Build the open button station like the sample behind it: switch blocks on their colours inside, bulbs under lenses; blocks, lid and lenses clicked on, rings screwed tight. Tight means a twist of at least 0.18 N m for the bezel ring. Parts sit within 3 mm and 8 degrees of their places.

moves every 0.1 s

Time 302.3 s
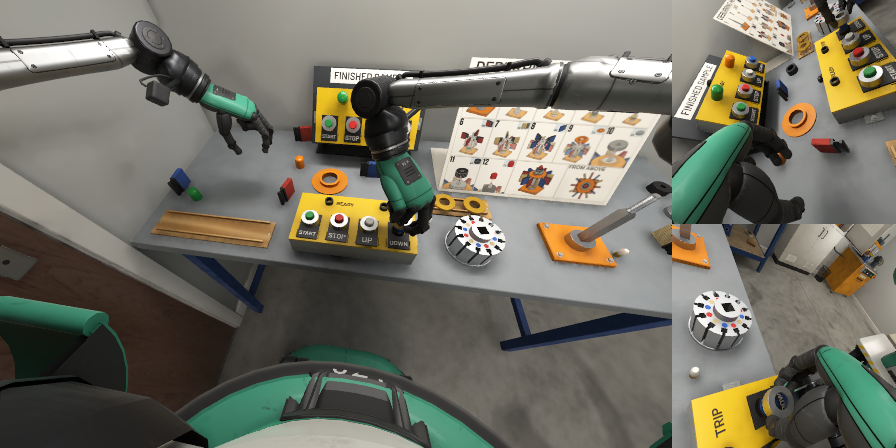C555 R533589317500600500557500418031t515523625i524569626m506570625r490543557l479542552e580519291 L449580365500600500403500478046t515484624i524423626m506423626r490460566l479461560e391519288 E509549

Rt501505499i499495499m500499500r500500501l500499501
R501504500500500499500t500504499m501500500r500499502l500499502
R501509500t500506499m500499500r500499503
R500511499500500499500t501508498i499494498m500498499r500499501
R500508499m500497499r500500499
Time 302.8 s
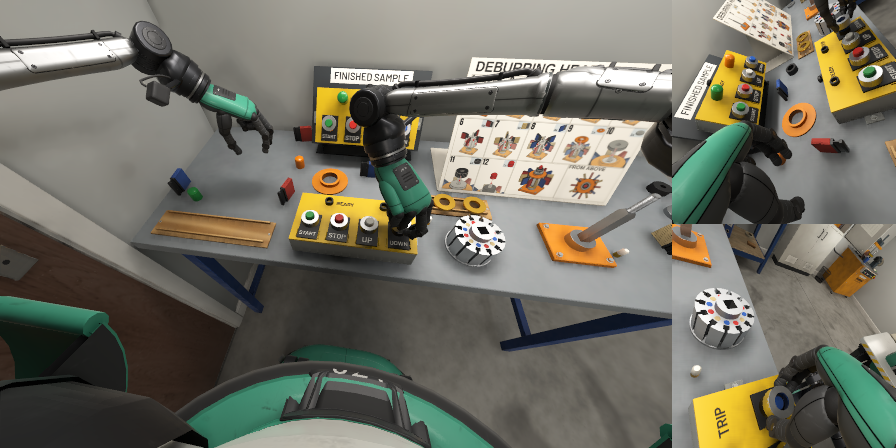C555 R533592317501600500557499418031t514523624i524569626m506570625r490541559l478541554e579520291 L449580365500600500403500478046t515484624i524423626m506423626r490460566l479461560e391519288 E509549

R500507500t501509498i499493498r500501498l500500499
R500507500t501513498i499492498m500496499l500501498
R500507500t502520495i499488497m500493497
R500506500t502522494i498487497m499491497r500501499
Rt502520495m500492498r499501498l500500499
